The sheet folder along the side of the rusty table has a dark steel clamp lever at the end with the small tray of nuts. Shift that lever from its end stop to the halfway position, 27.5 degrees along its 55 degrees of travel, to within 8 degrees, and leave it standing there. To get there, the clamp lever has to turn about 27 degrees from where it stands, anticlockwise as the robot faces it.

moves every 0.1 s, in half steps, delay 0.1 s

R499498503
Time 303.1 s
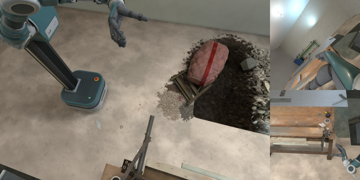C563 R496583351577506437437499423096t515488623i521606624m504606625r487607622l472604602e409556364

R499502498499496503500t500503501i500498501m500499500r500499500l500499500
R502510493494492506500t500508502i500496501m500498500r500498500l500498501e500508481
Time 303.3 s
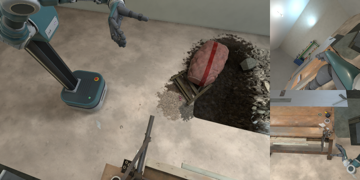C563 R496584351578507437437499422096t515488623i521605624m504606625r487606622l472604602e409556363

R505518485491486512500t500502501i500499500m500499500r500498500e496508472
R510526480488480515500i500499500m500497500r500498500l500499501
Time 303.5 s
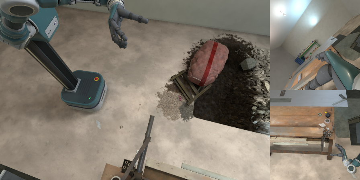C563 R497586349580508441441494419095t515493625i521602625m504605625r488605622l472603603e408557360

R510530475486476520500l500499501
R512532473485474522500t500501500i500499501m500499500l500502499e486512448
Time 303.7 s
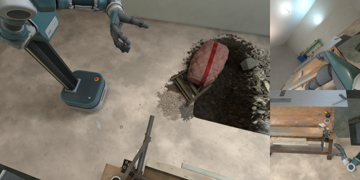C563 R498589347584511447449486415096t515491624i521603625m504603625r488604622l472602603e407557357

R511532471485474524500t500503501i500498501r500498500l500499501e485526427
R510536467487472524500t500502500m500499500r500499500l500499500e481536417
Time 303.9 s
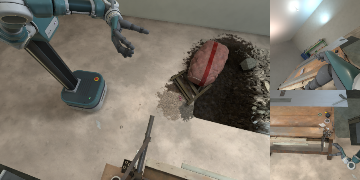C563 R500593344588516455459478412095t515492624i521602625m504603625r488603622l472603603e405559350

R510536467487472524500t500503500m500499500r500498500l500497502e475540418
R508532468487472524500t500509502i500495501m500497500r500497500l500498501e471544419
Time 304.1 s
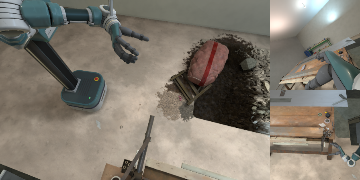C563 R501597340590522463470471409093t515494624i521601626m504602625r488602622l472601604e403563342

R508534468488472526500t500501500i500498500m500496500l500500501e467548418
R507534466488472526500t500509501i500498500m500497500r500497500l500498501e461552420
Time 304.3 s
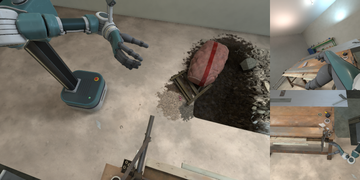C563 R502601337591529471482465408086t515499626i521597626m504600625r488600622l472600605e399568333

R506536464490472525500t500497499i500501499m500498500l500501500e458556424
R506536462490470525500t500503500i500498500m500498500r500498500l500498501e456558429
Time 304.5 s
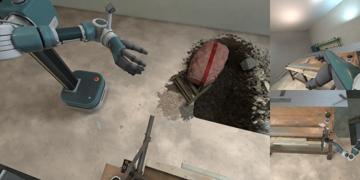C563 R503605333591536479495460408083t515501626i521598626m504599625r488599622l472598605e395573325

R505538460489470523500t500511501i500493501m500495500e453560434
R504540458489470523500t500498500i500501500m500499500r500498500l500497501e451564441
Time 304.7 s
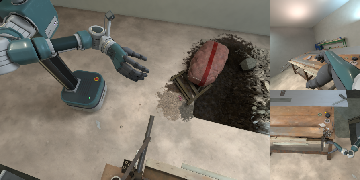C563 R504610329589544487508457410079t515503626i521595626m504597625r488598622l472598606e390579319

R504542456489470523500t500505500i500497500m500497500r500498500e452564447
R503544454488470521500t500493498i500502499m500499500r500498500l501500500e454562455
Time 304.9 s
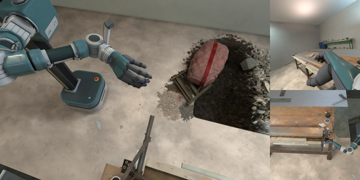C563 R504615325586551495522455414078t515503626i521595626m504596625r488596622l472596606e385586313

R503546454488470519500t500497498i500499499m500498500r500498500l500499501e456562460
R502548453487472517500t500501500i500499500m500497500r500497500l500498501e461554469
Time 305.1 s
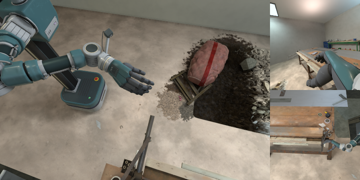C563 R504620320582557502534453419079t515501625i521595626m504595625r488595622l472597606e381592309

R501548455488474515500t500514501i500493501m500494500e469546477
R499546460489476510500t500503500i500499500m500499500r500498500l500498501e474546481
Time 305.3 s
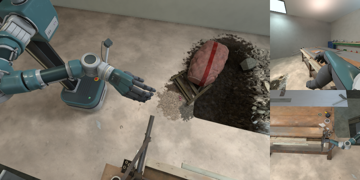C563 R504625315578562507545452424072t515505625i521592626m504592625r488594622l472595607e377596307

R498548458486478509500t500506500i500497500m500499500e475548483
R498556452484478508500t500494499i500504499l500498501e480556486
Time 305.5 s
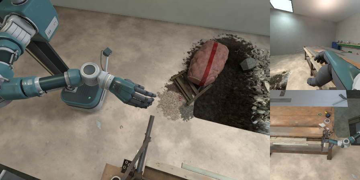C563 R504630311575565511552450431069t515508625i521591626m504591625r488593622l472594607e375601305

R499566449483476506500i500502499r500498500e485568488
R496576446482476504500i500499499m500499500e488576489
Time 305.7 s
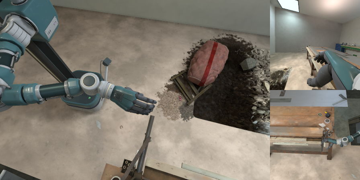C563 R504637306573567513559448439072t515506625i521593626m504591625r488592622l472593608e373608304

R498584446480478505500
R501594449480478505500i500498500
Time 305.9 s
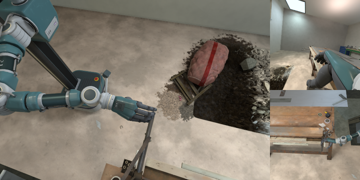C563 R504646300570570514565445448072t515504624i521591625m504591625r488591622l472593608e372615303

R511598466483480506500
R521600486487486507500
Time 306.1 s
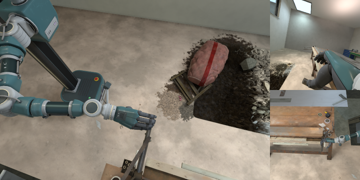C563 R504657295568572515570444456072t515504624i521590625m504590625r488591622l472593608e374621304

R530588506493492505500
R532578518
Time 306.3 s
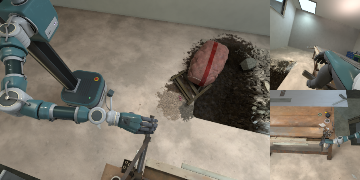C563 R508667295565574516573444461072t515504624i521590625m504590625r488591622l472593608e379627306

R528564520
R522552520
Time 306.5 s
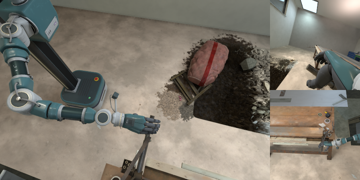C563 R511674297565574516573444461072t515504624i521590625m504590625r488591622l472593608e382633309

R515538514
R510526511500500500500
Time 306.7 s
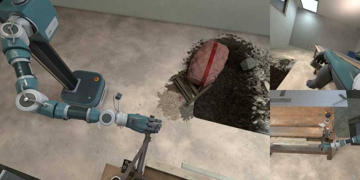C563 R513678299565574516573444461072t515504624i521590625m504590625r488591622l472593608e384637311

R507516508
R502504506
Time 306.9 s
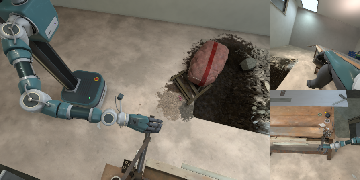C563 R514680299565574516573444461072t515504624i521590625m504590625r488591622l472593608e386639312

hold
hold
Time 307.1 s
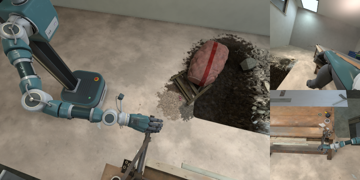C563 R514681299565574516573444461072t515504624i521590625m504590625r488591622l472593608e386639312

hold
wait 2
R498494505
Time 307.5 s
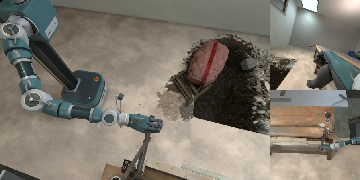C563 R514681299565574516573444461072t515504624i521590625m504590625r488591622l472593608e386639312

hold
hold
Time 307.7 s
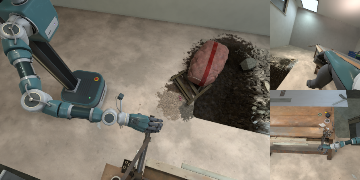C563 R514680300565574516573444461072t515504624i521590625m504590625r488591622l472593608e385639312

hold
R500514506496500501500
R502530512492500503500
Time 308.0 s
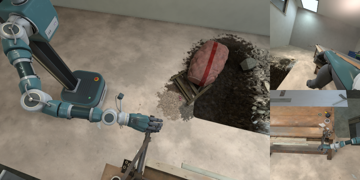C563 R514680300565574515573444461072t515504624i521590625m504590625r488591622l472593608e386640312

R503548516489500504500
R502554516486500503500
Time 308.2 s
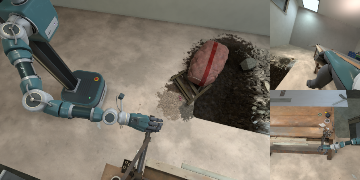C563 R514684300565575513573443463072t515504624i521590625m504590625r488591622l472594608e386643314

R503574520485500505500
R502584518485500505500l501496502
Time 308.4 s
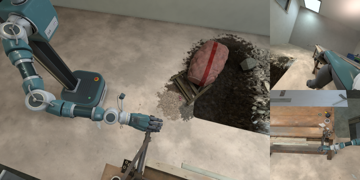C563 R514688301564577508574442466072t515504624i521591625m504590625r488591622l472596606e387647316

R500584513485502505500l500495502
R499584509485500505500l500494502
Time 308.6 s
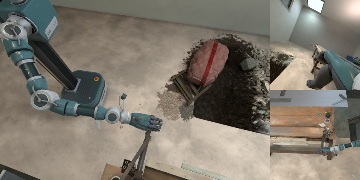C563 R515694302562578503575441471072t515504624i521590625m504590625r488591622l473596607e388653320

R499584504486500507500l499495502
R498580501487502507500l499494502
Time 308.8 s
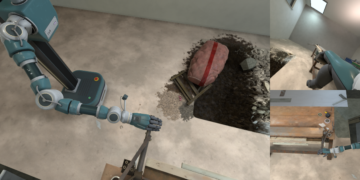C563 R515701303561579497576441475072t515504624i521590625m504590625r488591622l473594607e390657323

R496574499489502506500l498497502
R495566498493500505500l498496502
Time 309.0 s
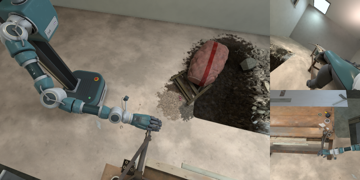C563 R515707302559580492577441478072t515504624i521590625m504590625r488591622l473593608e391661327

R495552498497500503500l499495502
R493540498499500503500l500493502
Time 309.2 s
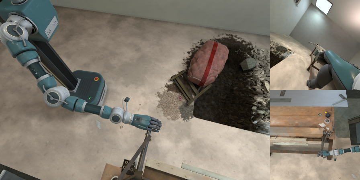C563 R515712302558581489578441481072t515504624i521590625m504590625r488591622l472594607e393662329

R493530498
Rl499495502
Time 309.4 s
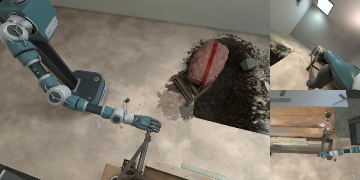C563 R515713302558581487579441482072t515504624i521590625m504590625r488591622l473592608e393663330

Rl499495502
Rl499494502
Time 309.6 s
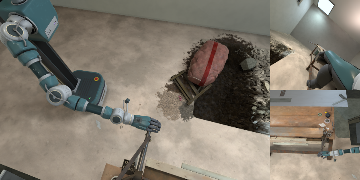C563 R515714301558581487579441483072t515504624i521590625m504590625r488591622l473592608e393663330

Rl499495502
R492516501
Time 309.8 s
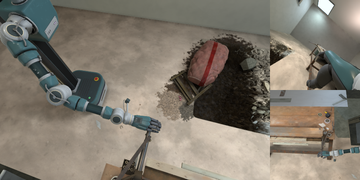C563 R515714301558581487579441483072t515504624i521590625m504590625r488591622l473590609e394663330

R489504500
R483486500l499496501
